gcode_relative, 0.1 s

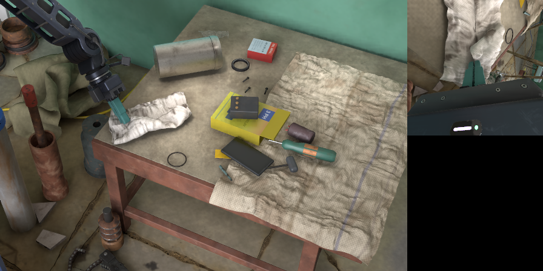R 771 13 28, 6 -64 -77, 8 -76 64, 2. Camera 172 -1022 1246, 44 51 -74, 76 -65 0

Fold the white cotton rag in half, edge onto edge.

G91 G1 X0.0 Y0.0 Z0.0 A0.0 B0.0 C0.0 S16.8
